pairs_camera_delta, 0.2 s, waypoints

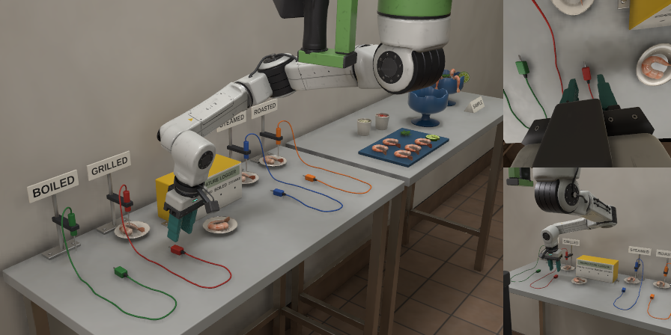R -171 153 1419, -21 83 52, 58 -32 75, 38. Base. Camera 759, -1 -92 -39

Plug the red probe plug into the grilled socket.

position x=-3 y=+22 z=+11 | base forward=+0 left=+0 turn_left=+0.0
